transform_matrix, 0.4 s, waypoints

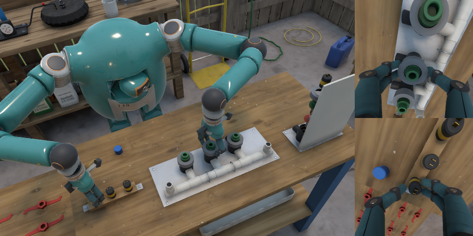R 487 -249 904, 1 0 -100, 85 52 1, 30, tips 0 -24 145, 12 23 146, -12 23 146. L 486 194 924, -1 -2 -100, 98 21 -1, 50, tips 0 33 145, 12 -34 146, -12 -35 146. Base. Camera 1011 -71 1725, -65 19 -73, 37 93 -9
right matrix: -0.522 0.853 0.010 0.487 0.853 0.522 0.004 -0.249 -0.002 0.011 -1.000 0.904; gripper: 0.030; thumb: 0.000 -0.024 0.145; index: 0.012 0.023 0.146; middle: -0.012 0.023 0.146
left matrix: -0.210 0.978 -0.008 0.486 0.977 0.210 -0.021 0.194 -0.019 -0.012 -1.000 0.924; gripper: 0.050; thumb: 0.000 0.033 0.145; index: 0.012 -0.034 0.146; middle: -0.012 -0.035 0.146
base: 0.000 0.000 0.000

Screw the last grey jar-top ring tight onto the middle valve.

right matrix: -0.512 0.859 0.009 0.487 0.859 0.512 0.001 -0.249 -0.004 0.008 -1.000 0.905; gripper: 0.031; index: 0.012 0.024 0.146; middle: -0.012 0.024 0.146
left matrix: 0.687 0.726 -0.009 0.486 0.726 -0.687 -0.017 0.192 -0.018 0.005 -1.000 0.923; gripper: 0.035; thumb: 0.000 0.000 0.132; index: 0.012 -0.006 0.138; middle: -0.012 -0.006 0.138
